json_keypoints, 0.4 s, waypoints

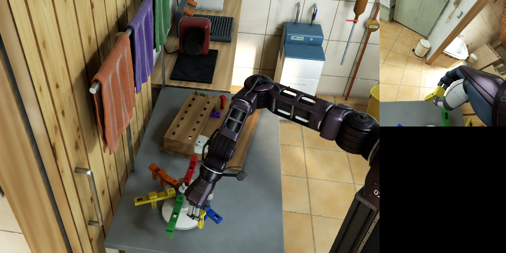R 462 -356 210, -1 0 -100, 99 13 -1, 21, tips 13 22 104, 20 56 105, 5 55 105, -8 36 47, -18 35 43. Base. Camera 935 111 1093, -51 -56 -65, -75 66 2
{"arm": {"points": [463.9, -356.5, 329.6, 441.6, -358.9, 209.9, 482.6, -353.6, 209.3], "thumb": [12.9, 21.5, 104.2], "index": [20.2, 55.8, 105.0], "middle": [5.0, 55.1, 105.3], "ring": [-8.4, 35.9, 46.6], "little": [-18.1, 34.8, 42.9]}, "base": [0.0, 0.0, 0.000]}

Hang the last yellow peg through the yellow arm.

{"arm": {"points": [509.7, -508.0, 329.3, 493.8, -503.0, 209.7, 519.5, -510.2, 208.9], "thumb": [14.2, 36.5, 100.1], "index": [18.8, 49.5, 102.8], "middle": [4.7, 47.0, 102.1], "ring": [-8.6, 35.3, 47.0], "little": [-17.6, 34.0, 43.6]}}
